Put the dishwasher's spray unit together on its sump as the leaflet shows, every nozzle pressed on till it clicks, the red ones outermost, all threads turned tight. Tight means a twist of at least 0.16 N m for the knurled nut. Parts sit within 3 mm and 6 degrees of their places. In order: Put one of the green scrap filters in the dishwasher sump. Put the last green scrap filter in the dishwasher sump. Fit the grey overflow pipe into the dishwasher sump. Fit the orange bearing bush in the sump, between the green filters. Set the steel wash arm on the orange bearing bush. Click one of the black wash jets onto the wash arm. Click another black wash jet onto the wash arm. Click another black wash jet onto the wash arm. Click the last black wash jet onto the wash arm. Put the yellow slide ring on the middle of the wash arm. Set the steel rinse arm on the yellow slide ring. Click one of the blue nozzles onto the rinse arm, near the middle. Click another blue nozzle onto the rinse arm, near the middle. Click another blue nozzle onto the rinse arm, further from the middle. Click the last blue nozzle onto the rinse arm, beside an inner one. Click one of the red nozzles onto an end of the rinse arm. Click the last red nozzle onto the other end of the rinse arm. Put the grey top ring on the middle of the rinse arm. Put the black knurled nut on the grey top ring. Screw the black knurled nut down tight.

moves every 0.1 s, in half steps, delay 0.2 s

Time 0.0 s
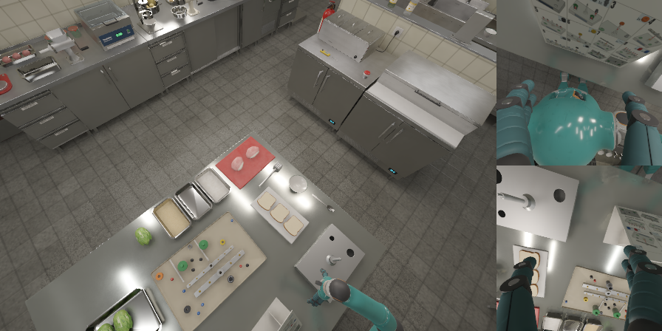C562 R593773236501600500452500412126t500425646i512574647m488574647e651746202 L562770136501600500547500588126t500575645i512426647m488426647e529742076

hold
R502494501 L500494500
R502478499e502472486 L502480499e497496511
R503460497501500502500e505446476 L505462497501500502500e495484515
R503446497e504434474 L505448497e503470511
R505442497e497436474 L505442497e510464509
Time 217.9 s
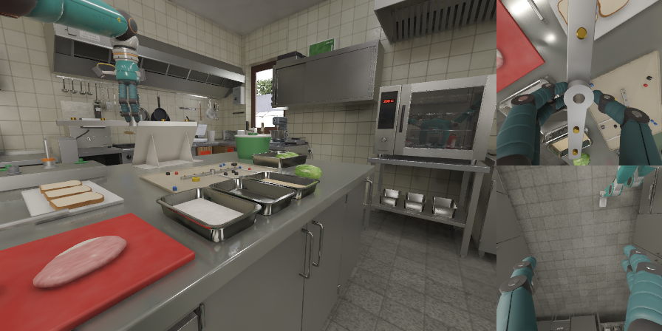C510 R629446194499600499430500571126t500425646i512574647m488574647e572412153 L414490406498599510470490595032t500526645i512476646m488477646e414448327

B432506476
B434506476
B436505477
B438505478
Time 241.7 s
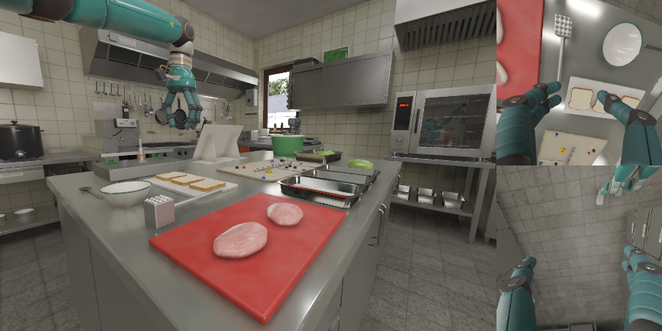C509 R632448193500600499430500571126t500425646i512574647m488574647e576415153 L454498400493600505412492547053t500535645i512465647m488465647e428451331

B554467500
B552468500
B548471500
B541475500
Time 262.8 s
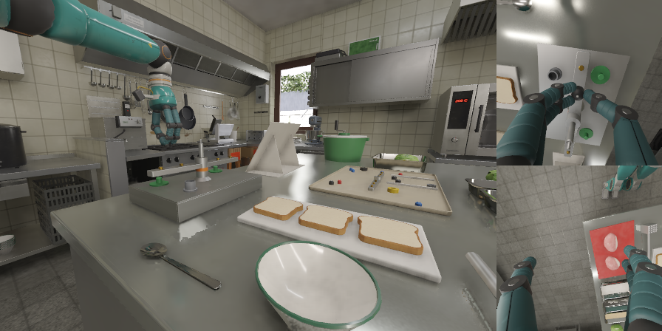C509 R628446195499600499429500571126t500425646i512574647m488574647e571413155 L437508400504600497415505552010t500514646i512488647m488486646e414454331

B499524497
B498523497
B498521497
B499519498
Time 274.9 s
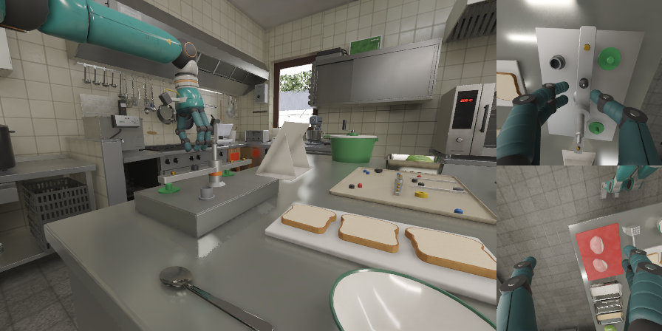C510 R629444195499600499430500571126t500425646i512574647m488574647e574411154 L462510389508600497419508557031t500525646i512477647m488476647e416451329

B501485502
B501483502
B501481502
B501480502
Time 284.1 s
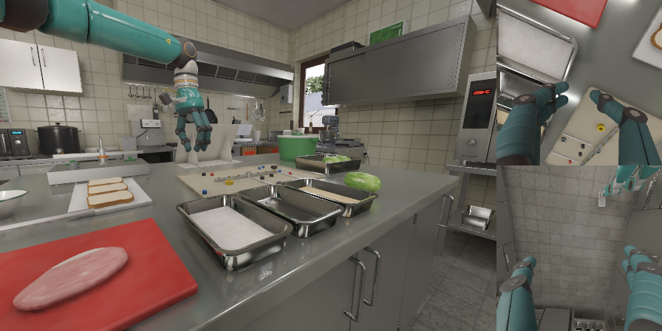C510 R632447197499600499429500570126t500425646i512574647m488574647e576414156 L462513389508600497418508556031t500525646i512477647m488476647e416454329

B572487514
B570487514
B569487514
B567488514
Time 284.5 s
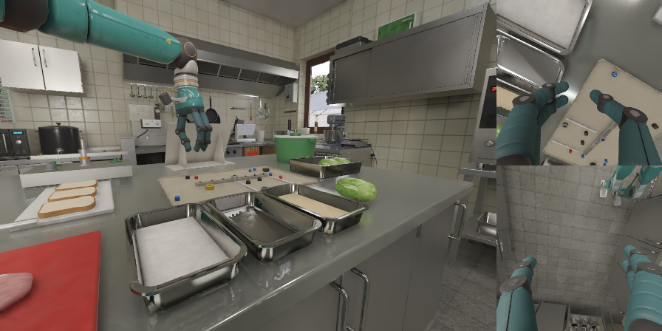C509 R633445199499600499428500570126t500425646i512574647m488574647e577412157 L463511389508600497418508556031t500525646i512477647m488476647e417452329

B565488513
B563488512
B560489512
B557489511
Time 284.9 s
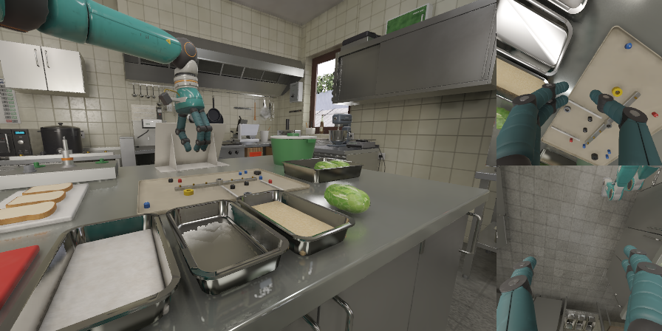C510 R634443197499600499429500571126t500425646i512574647m488574647e577410156 L466509390508600497418508557031t500525646i512477647m488476647e419450330

B553490510
B550490510
B546491510
B542492509
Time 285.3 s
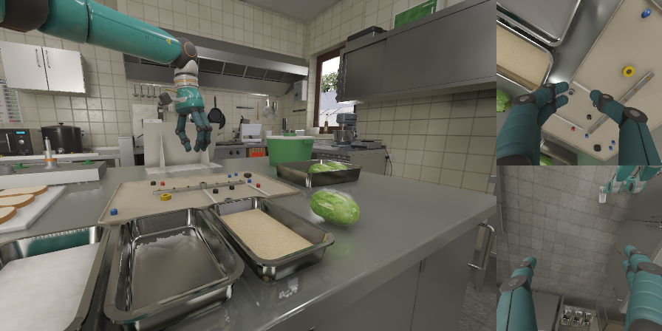C510 R634444198499600499429500570126t500425646i512574647m488574647e578411157 L465509390508600497418508557031t500525646i512477647m488476647e418451330

B539493507
B535493506
B530494506
B525495505
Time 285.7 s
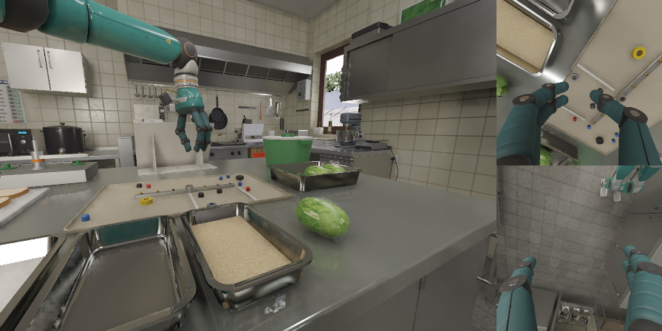C510 R627446192499600499430500572126t500425646i512574647m488574647e572413153 L463511388508600497419508558031t500525646i512477647m488476647e416452330

B521496504
B516497503
B511498503
B507499502
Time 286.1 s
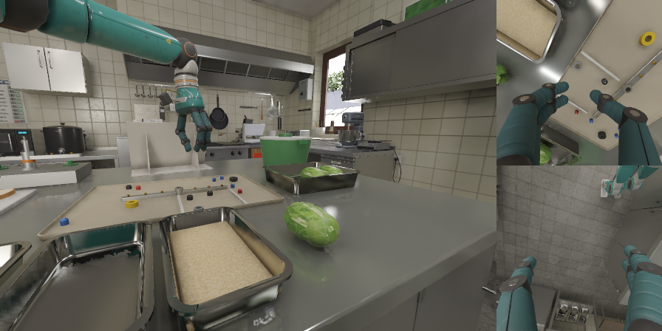C510 R627446199499600499430500571126t500425646i512574647m488574647e570413158 L461512393508600497419508558031t500525646i512477647m488476647e413453334

hold
hold
hold
hold
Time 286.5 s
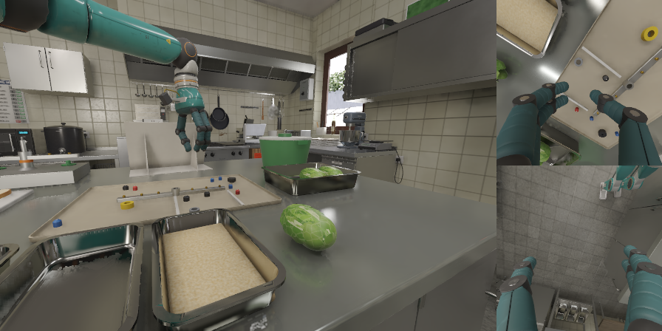C510 R633449191499600499430500571126t500425646i512574647m488574647e577416151 L467515385508600497419508558031t500525646i512477647m488476647e420456326

hold
L492512514500502500500
L482524526500504500500
L474544536500506502500
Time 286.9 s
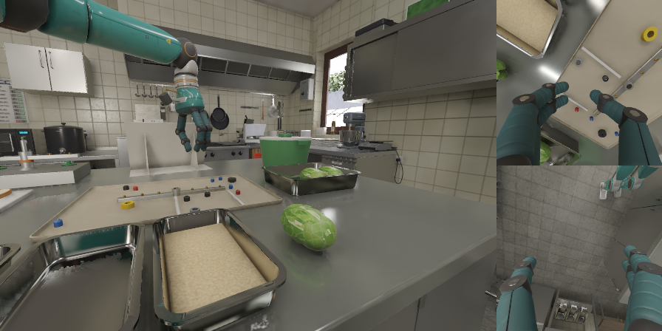C510 R633449191499600499430500571126t500425646i512574647m488574647e577416151 L467515386508600497419508558031t500525646i512477647m488476647e420456326

L470562542500508502500
L470574542500508502500
L470578540500508502500
L474580534502508502500
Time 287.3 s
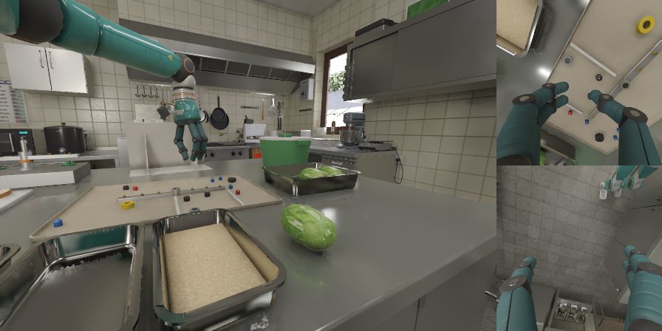C510 R633449191499600499430500571126t500425646i512574647m488574647e577416151 L461523393507600496421508561031t500525646i512477647m488476647e424460329

L478576526502508502500
L486564516502506502500
L492546508
L496524502500502502500
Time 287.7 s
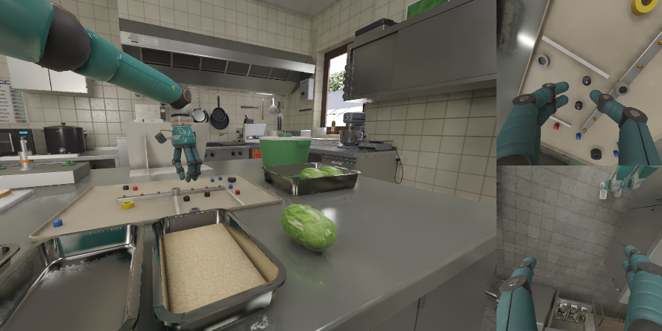C510 R633449191499600499430500571126t500425646i512574647m488574647e577416151 L456538399505600496425506565031t500525646i512477647m488476647e430469332

hold
L500502500500500500500
hold
L500502502
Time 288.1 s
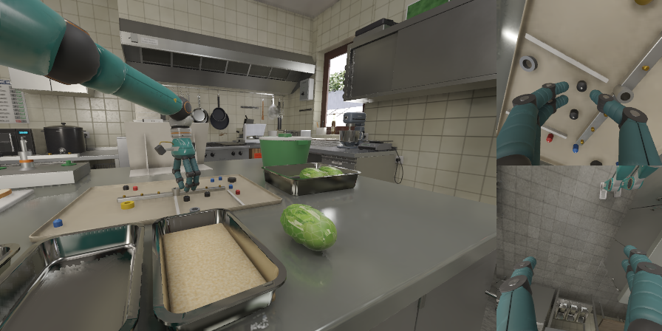C510 R633449191499600499430500571126t500425646i512574647m488574647e577416151 L454546401504600496426505567031t500525646i512477647m488476647e432473333

L500512504
L498524508
L498534506
L498534502
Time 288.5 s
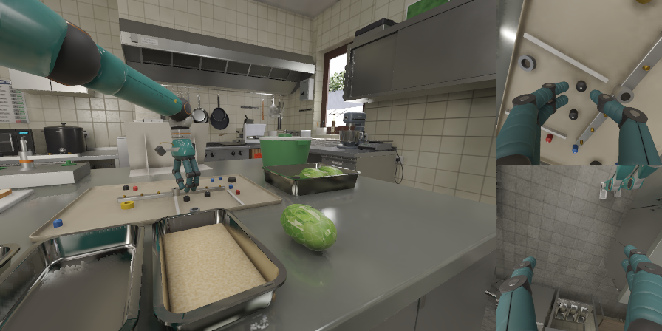C510 R633449191499600499430500571126t500425646i512574647m488574647e577416151 L454547402504600496426505567031t500525646i512477647m488476647e433474333

L498528500
L500516502
L500510500
hold
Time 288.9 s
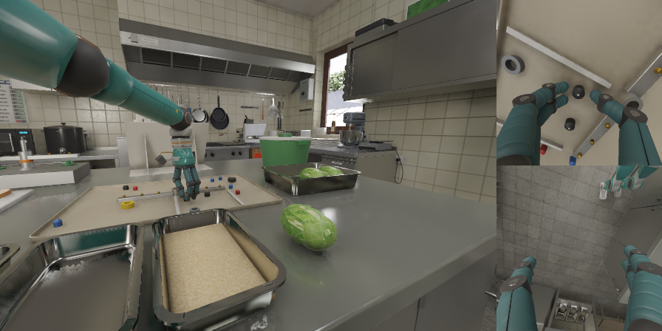C510 R633449191499600499430500571126t500425646i512574647m488574647e577416151 L454554402504600496426505567031t500525646i512477647m488476647e435478334

hold
hold
L502502500t500497501i500505500m500505500
L502498500t500496501m500506500
Lt500496500i500505500m500506499
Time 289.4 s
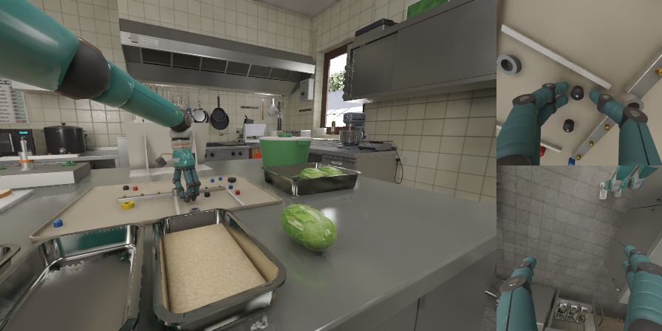C510 R633449191499600499430500571126t500425646i512574647m488574647e577416151 L454555403504600497426505567030t500524645i512477647m488476647e435478334

Lt500494500i500506500m500506500
Lt500494500i500505500m500506500
Li500506500m500505500
Lt500494500i500506500m500506500
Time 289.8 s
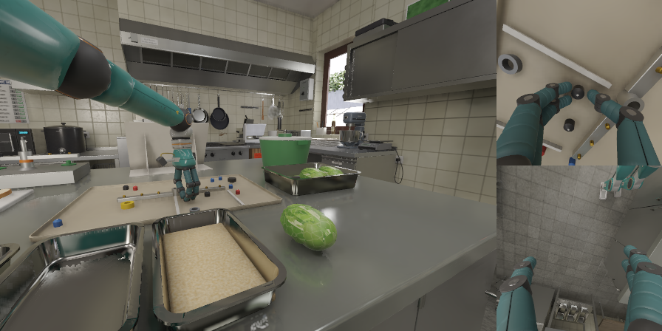C510 R633449191499600499430500571126t500425646i512574647m488574647e577416151 L454554403504600497426505567020t500520646i512482647m488482647e435478334

Lt500499500i500501500m500506500
Lt500498499i500502499m500502499
Lt500494497i500505498m500503498
L500500500
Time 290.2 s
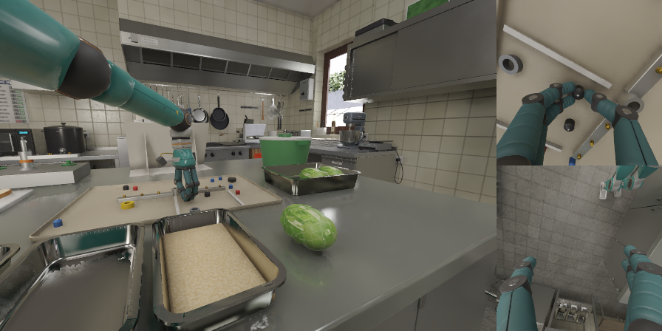C510 R633449191499600499430500571126t500425646i512574647m488574647e577416151 L454554403504600496426505567012t500516646i512486648m488487648e435478334

L500490500
L500478500
L498462500m500504498
L498446500
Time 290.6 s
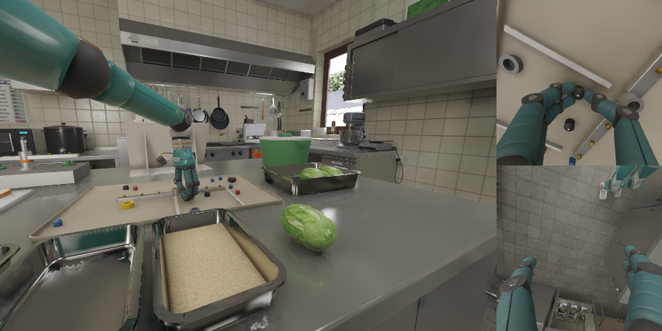C510 R633449191499600499430500571126t500425646i512574647m488574647e577416151 L454554403504600496426505567011t500515646i512486647m488487647e435478334

L498420500t500494498i500505498m500504499
L502402498
L500392498
L500392496
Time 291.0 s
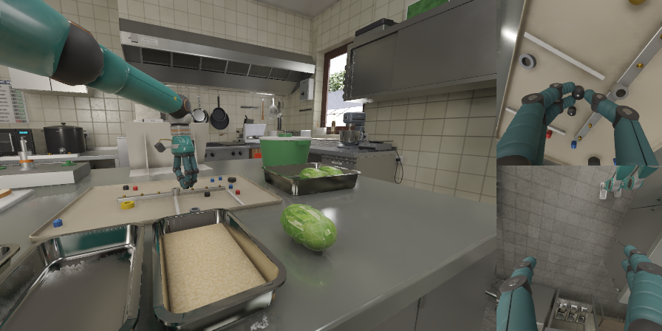C510 R633449191499600499430500571126t500425646i512574647m488574647e577416151 L454545403504600497426505567011t500515646i512486647m488487646e433472333

L500394498t500493497i500506498
L498400498m500505498
L500438498
Lt500493498
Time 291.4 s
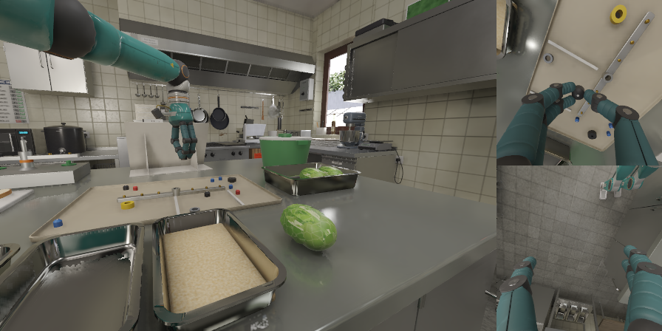C510 R633449191499600499430500571126t500425646i512574647m488574647e577416151 L454518402504600497426505567011t500515645i512486647m488487647e433462332

hold
hold
L500500500
hold
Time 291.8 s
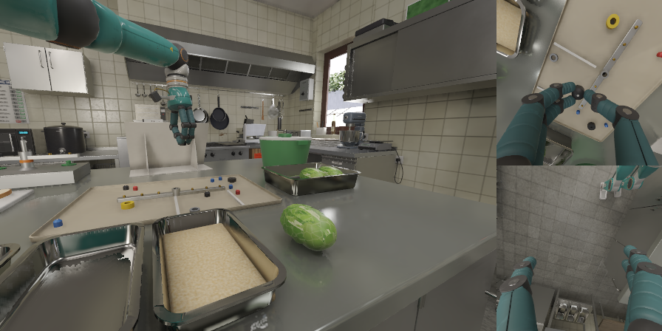C510 R633449191499600499430500571126t500425646i512574647m488574647e577416151 L454511402504600496426505567011t500515646i512486647m488488647e434459332

B499500500
B495500498
B491501496
B486501495
B481502493
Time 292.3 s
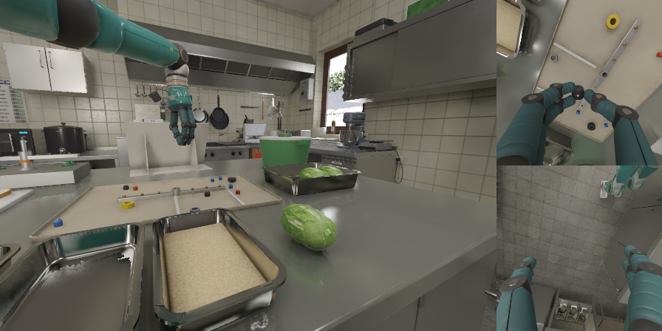C510 R633449191499600499430500571126t500425646i512574647m488574647e576416150 L454511402504600496426505567011t500515646i512486647m488488647e434459331

B477502491
B472502489
B468502488
B464503486
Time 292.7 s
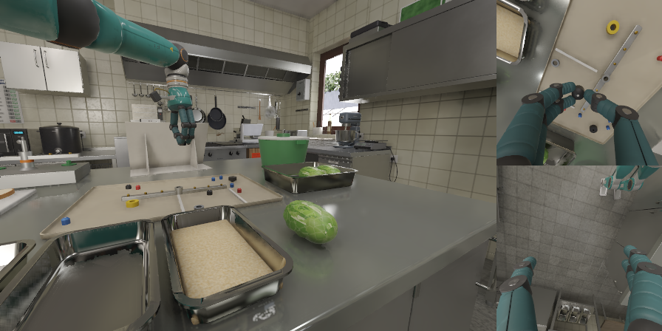C510 R627445194499600499430500572126t500425646i512574647m488574647e569412152 L449507406504600496427505568011t500515646i512486647m488488647e429456335

B460504484
B455504482
B451505481
B448505480
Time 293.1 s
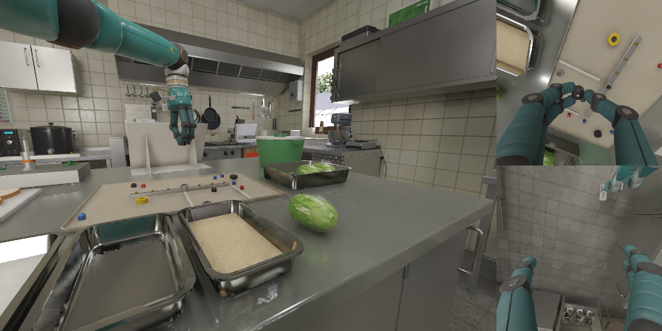C511 R633449190499600499430500571126t500425646i512574647m488574647e576416149 L454511401504600496426505567011t500515646i512486647m488488647e434460330

B445505479
B442505477
B439506476
B436506475
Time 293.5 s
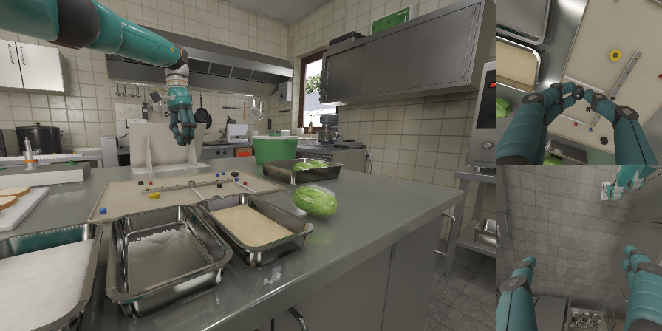C510 R629440192499600499430500571126t500425646i512574647m488574647e572407152 L450502403504600496426505567011t500515646i512486647m488488647e430451333

B434507474
B432507473
B430507473
B428507472
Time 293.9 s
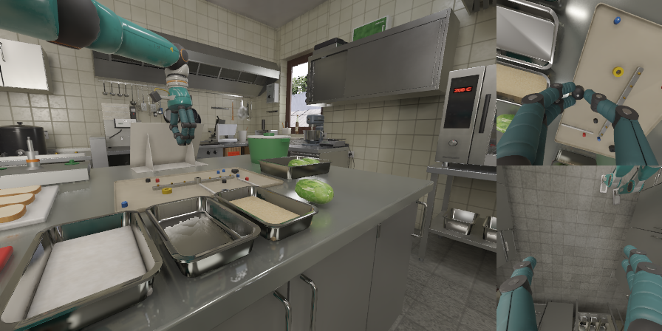C510 R627446193499600499430500572126t500425646i512574647m488574647e570413153 L449508405504600496426505568011t500515646i512486647m488488647e429457335

B427507472
B426507471
B425507471
B425508471
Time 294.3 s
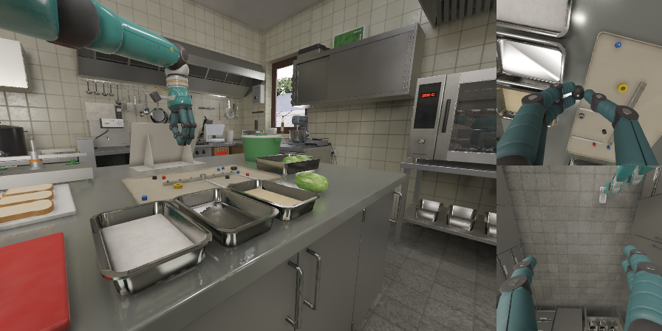C509 R630443187499600499430500572126t500425646i512574647m488574647e573410147 L452504399504600496427505568011t500515646i512486647m488488647e432453329

B424508471
B425508470
B425507470
B426507471
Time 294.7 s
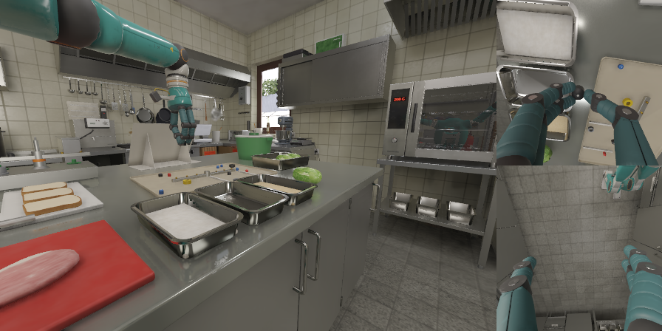C509 R628445194499600499429500570126t500425646i512574647m488574647e572412153 L445506402504600496425505566011t500515646i512486647m488488647e427455331

B428507472
B430507473
B431507473
B433507474
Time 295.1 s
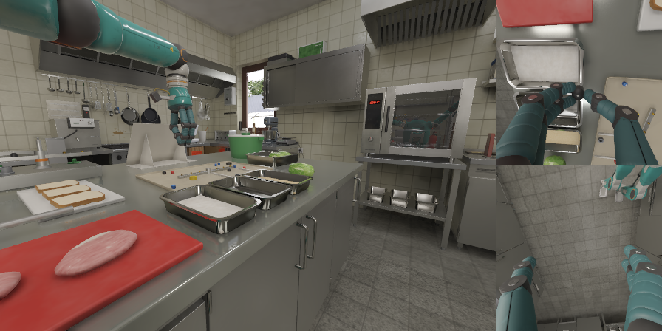C510 R629446188499600500430500572126t500425646i512574647m488574647e572413148 L450507400504600496426505568011t500515646i512486647m488488647e431456330

B435507474
B437506476
B440505477
B443505478
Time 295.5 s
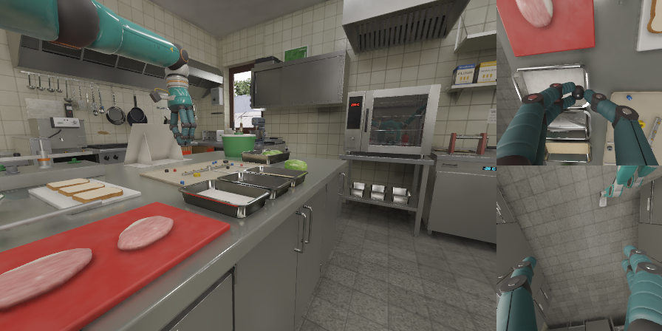C510 R631443197499600499429500571126t500425646i512574647m488574647e572411153 L450505406504600496426505567011t500515646i512486647m488488647e430454335

B447505479
B450505480
B454504482
B457504483
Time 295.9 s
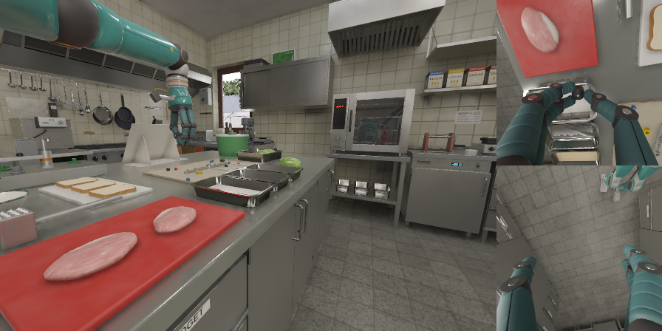C510 R625448192499600499430500571126t500425646i512574647m488574647e569415151 L445510402504600496426505567011t500515646i512486647m488488647e426459332

B461503485
B466503487
B471502489
B475502490
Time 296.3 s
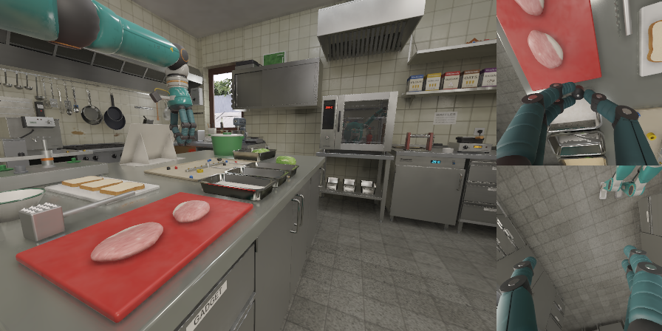C510 R627446193499600499430500572126t500425646i512574647m488574647e570413153 L449508405504600496427505568011t500515646i512486647m488488647e429457335

B479502492
B483502493
B488501495
B493500497
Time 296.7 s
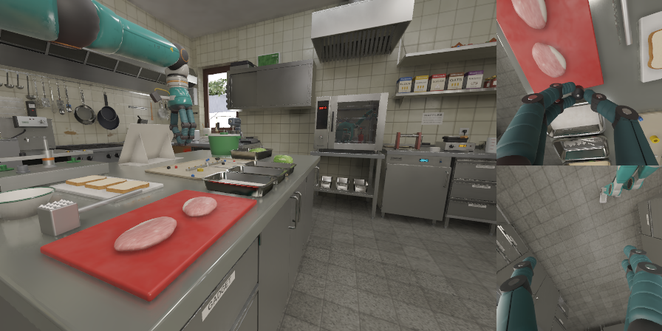C510 R627449190499600499430500571126t500425646i512574647m488574647e570416150 L447511401504600496426505567011t500515646i512486647m488488647e428460331

hold
B500501500
B499503500
B498505500
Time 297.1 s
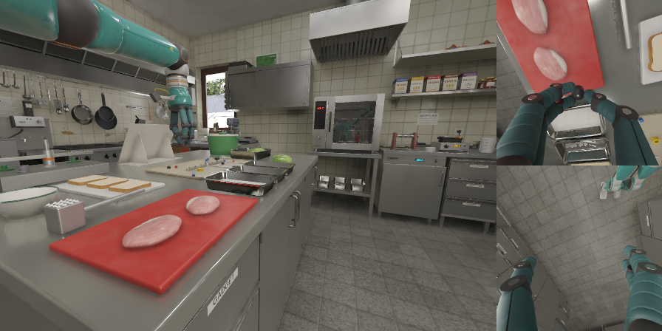C510 R628444198499600499429500570126t500425646i512574647m488574647e572412156 L445506406504600496425505566011t500515646i512486647m488488647e427455336

B497506499
B496507499
B496509499
B495511499
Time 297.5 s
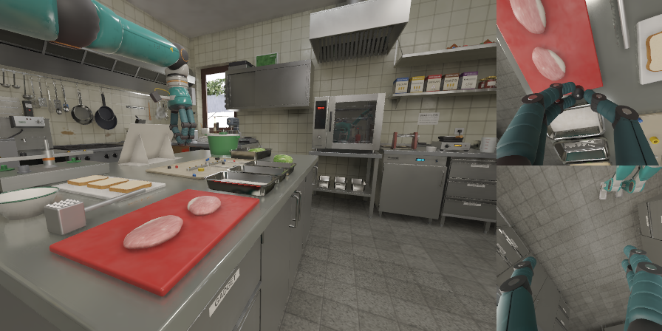C510 R628446195499600499430500571126t500425646i512574647m488574647e572413154 L449508405504600496426505567011t500515646i512486647m488488647e429457335

B494513498
B493514498
B493516498
B492517498
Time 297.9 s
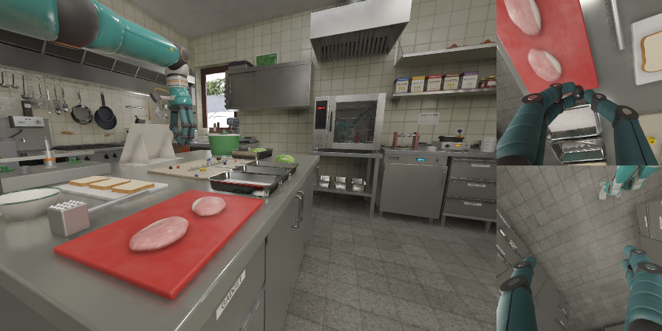C510 R628441196499600499430500571126t500425646i512574647m488574647e571408156 L449503407504600496426505567011t500515646i512486647m488488647e430452337

B492519498
B491520497
B490521497
B490523497
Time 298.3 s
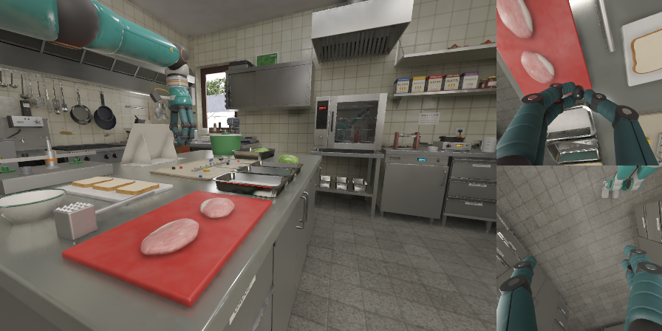C510 R632445199499600499429500570126t500425646i512574647m488574647e576412158 L449506407504600496425505566011t500515646i512486647m488488647e431455337

B489525497
B488526497
B488527497
B488528497
